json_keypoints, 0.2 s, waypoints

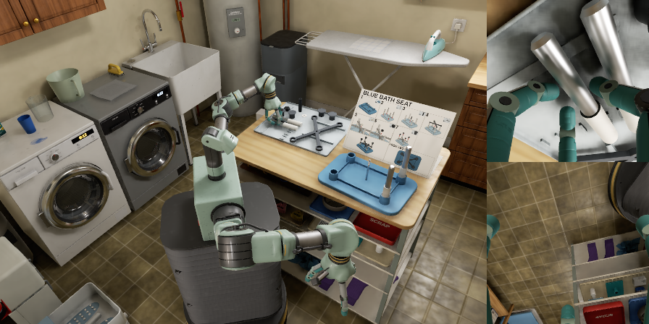R 334 -455 964, 0 0 -100, 0 100 0, 142, tips 0 -82 147, 71 41 147, -71 41 147. L 376 625 873, 15 -15 -98, 70 71 0, 32, tips 0 34 147, 17 -9 146, -16 -10 147. Base. Camera 68 -1017 1952, 5 78 -63, 99 -13 -9
{"right": {"points": [333.9, -455.3, 1083.6, 333.5, -536.2, 963.5, 333.7, -374.1, 963.6], "thumb": [0.0, -81.8, 146.7], "index": [70.7, 40.8, 146.7], "middle": [-70.7, 40.8, 146.7]}, "left": {"points": [357.9, 642.8, 989.9, 394.0, 643.6, 872.6, 357.6, 607.0, 872.5], "thumb": [0.0, 33.7, 146.6], "index": [16.6, -9.4, 146.3], "middle": [-15.8, -9.8, 147.2]}, "base": [0.0, 0.0, 0.000]}

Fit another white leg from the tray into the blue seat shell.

{"right": {"points": [333.8, -455.5, 1083.5, 333.6, -536.3, 963.4, 333.7, -374.2, 963.7]}, "left": {"points": [357.5, 642.6, 981.1, 393.9, 643.8, 863.8, 357.3, 606.8, 863.6], "thumb": [0.0, 34.4, 146.5], "index": [16.6, -9.3, 146.3], "middle": [-16.0, -9.7, 147.1]}, "base": [-0.1, 0.1, 0.000]}
